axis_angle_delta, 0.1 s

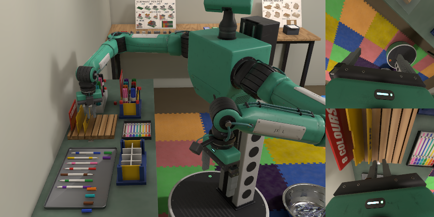R 611 -242 109, 0 0 -100, -99 16 0, 16. L 436 516 250, 0 0 -100, 0 -100 0, 110. Base. Camera 879 1067 850, -39 -79 -48, -90 44 0

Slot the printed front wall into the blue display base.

right position: 1.1 -2.9 -0.5; rotation: -0.05 -0.04 -1.00 8.9; gripper: 1.6
left position: 0.0 0.0 0.0; rotation: 0.84 -0.54 0.10 0.1
base: 0.0 0.0 0.0
